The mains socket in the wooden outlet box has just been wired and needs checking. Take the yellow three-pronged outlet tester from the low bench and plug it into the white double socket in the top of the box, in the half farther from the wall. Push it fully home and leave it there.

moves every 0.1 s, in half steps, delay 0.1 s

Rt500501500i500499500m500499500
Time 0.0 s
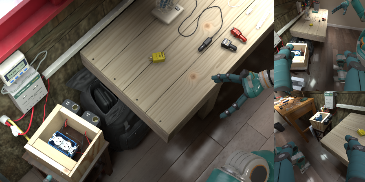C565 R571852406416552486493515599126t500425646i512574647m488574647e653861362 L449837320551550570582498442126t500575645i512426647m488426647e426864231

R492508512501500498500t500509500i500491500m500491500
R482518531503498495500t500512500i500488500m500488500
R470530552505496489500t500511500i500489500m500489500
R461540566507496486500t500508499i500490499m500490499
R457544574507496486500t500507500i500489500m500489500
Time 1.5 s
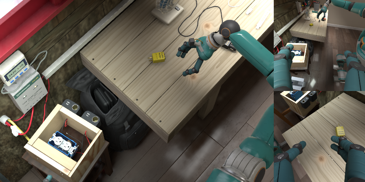C565 R543882456439578486483504598066t500456646i512539647m488539647e627842405 L449837320551550570582498442126t500575645i512426647m488426647e426864231

R466536568506498487500
R467536566506498487500
R469534558505498489500
R473530549504498491500
R481520533505498494500
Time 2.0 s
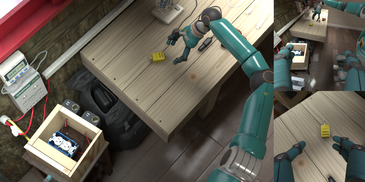C565 R533892472449585488480501598070t500455646i512542647m488542647e607843416 L449837320551550570582498442126t500575645i512426647m488426647e426864231

R488510519504498496500
hold
hold
R500500500
hold
R496502500t500503500i500496500m500496500
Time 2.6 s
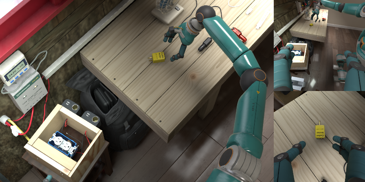C565 R531894476451587490479500598070t500455646i512542647m488542647e599845418 L449837320551550570582498442126t500575645i512426647m488426647e426864231

R485512499500502500500t500511500i500489500m500489500
R474526498t500511500
R469538496t500506499i500495499m500495499
R470542497500502500500t500522494i500483496m500483496
R473538496t500507498i500495499m500495499
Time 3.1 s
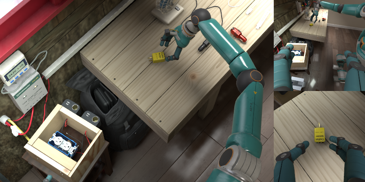C565 R526899475451587490480500598051t500465646i512533647m488533647e596848418 L449837320551550570582498442126t500575645i512426647m488426647e426864231

R479534497t500517496i500487498m500487498
R486524497t500500503i500498502m500498502
R492516498t500495503m500503502
Rt500513496i500491498m500489497
Rt500525489i500484495m500481494
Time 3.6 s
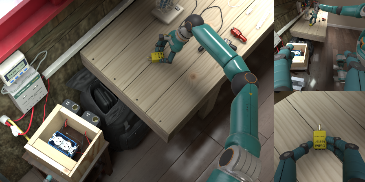C565 R521905475450586491481499598033t500475645i512524646m488526647e592852418 L449837320551550570582498442126t500575645i512426647m488426647e426864231

R500504500i500482494m500482494
Rt500527489i500479493m500480494
Rt500527489
R500500500t500527488i500478492m500479493
R501486498t500528487m500478493
R500470496501498498500i500477492
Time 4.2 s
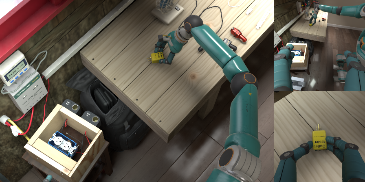C565 R521906474451587490480500598030t500477644i512524646m488524646e592852418 L449837320551550570582497442126t500575645i512426647m488426647e426864231

R497454483510490498500t500529486i500476491m500477492
R491450469517482497500t500530486
R493456465520480496500t500531485i500475490m500476491
R493468470515484496500t500530485i500477491m500472489
R495482482508490497500
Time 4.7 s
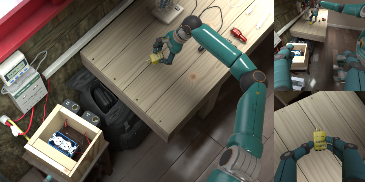C565 R520895468454589496469488594027t500479644i512521645m488525647e599847417 L449837320551550570582498442126t500575645i512426647m488426647e426864231

Rt500531484i500476490m500471488
Rt500532483i500475490m500470488
hold
R502502501499502502500t500533482i500474489m500469487
R505510509498506508500t500533482i500473489
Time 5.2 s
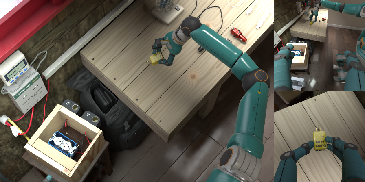C565 R520894467455589496466486593027t500479643i512521645m488525647e601846417 L449837320551550570582498442126t500575645i512426647m488426647e426864231

R507518517497510514500t500534482m500467486
R509528522497516521500t500534481i500472488
R512536526495520524500t500535480i500471487m500466485
R513540524494518522500
R509536518497512514500t500536479i500470486m500465484
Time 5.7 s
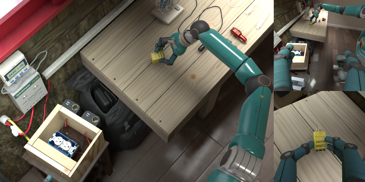C565 R522901472441580500481486597027t500480643i512522646m488525647e604851415 L449837320551550570582498442126t500575645i512426647m488426647e426864231

R505528509498506508500i500469486m500464484
R501518503t500529485i500476490m500472489
Rt500510497i500492498m500490498
Rt500499500i500501500m500501500
R500500500t500498500i500502500m500502500
Rt500497500i500504500m500503500
